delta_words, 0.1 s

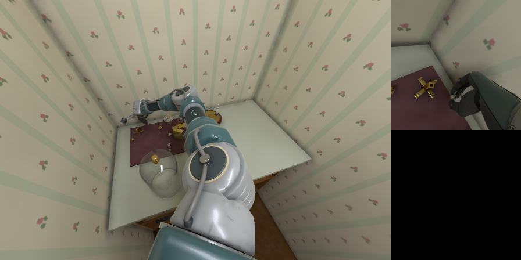R -339 636 620, 13 99 9, -62 1 78, 11, tips 15 33 124, 24 60 125, 6 59 125, -10 43 56, -22 42 51. Base. Head -73 49. Camera 692, 0 75 66, 100 0 0

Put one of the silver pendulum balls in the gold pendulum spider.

R left 10 up 1 near 4 ccw 10 close 11t499507498i500496499m500496498r500500500l500500500 B500500500
